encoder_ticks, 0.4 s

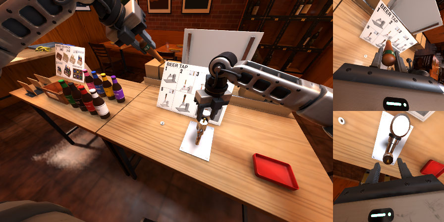R joints 84 20 -79 86 -97 99 41, 473 -55 176, 0 0 -100, 42 -91 0, 48. L joints 103 57 -72 105 -94 71 62, 532 193 404, 65 -35 -67, 0 -88 47, 30. Torso joints 438. Base. Camera 121 21 498, 72 19 -67, 25 -97 0
2999,2273,1153,3026,948,3171,2509,48,3217,2693,1225,3240,983,2854,2757,30,438,0,0,2048

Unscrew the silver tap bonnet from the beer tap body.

2958,2275,1128,3026,912,3127,2506,48,3217,2694,1226,3241,983,2854,2757,0,438,0,0,2048
